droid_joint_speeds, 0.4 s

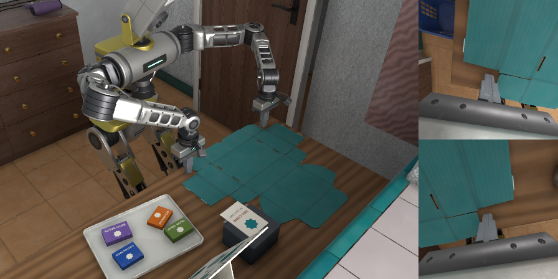R joints 113 35 -127 115 -81 62 -101, 385 -143 12, 0 0 -100, -13 -99 0, 0. L joints 91 56 -99 104 -92 81 -139, 439 258 12, 1 0 -100, -13 -99 0, 0. Torso joints 331. Base. Camera 1043 -920 928, -47 64 -61, 79 61 3

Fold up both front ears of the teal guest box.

[0.01, -0.08, 0.05, -0.02, 0.04, 0.03, 0.05, 1.00, 0.02, -0.05, 0.02, 0.07, 0.01, 0.04, 0.11, 1.00, 0.000, 0.000, 0.000, 0.000]
